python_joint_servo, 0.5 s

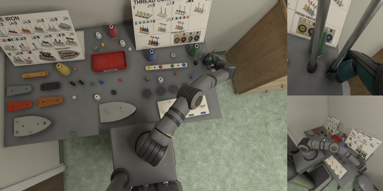R joints 40 82 -34 48 91 57 -67, 496 -403 17, 14 35 -93, 92 -39 0, 20, tips 13 23 104, 18 56 105, 3 56 105. Torso joints 594. Base. Camera 125 27 1095, 19 -3 -98, -14 -99 0
arm.servo_j([0.705, 1.434, -0.594, 0.831, 1.580, 0.989, -1.171])
arm.gripper.move(0.020)
arm.move_thumb(0.013, 0.023, 0.104)
arm.move_index(0.018, 0.056, 0.105)
arm.move_middle(0.003, 0.056, 0.105)
torso.move(0.594)
base.move(0.000, 0.000, 0.000)

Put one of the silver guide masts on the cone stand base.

arm.servo_j([0.700, 1.419, -0.596, 0.844, 1.576, 0.993, -1.168])
arm.gripper.move(0.003)
arm.move_thumb(0.014, 0.040, 0.099)
arm.move_index(0.017, 0.043, 0.101)
arm.move_middle(0.003, 0.050, 0.103)
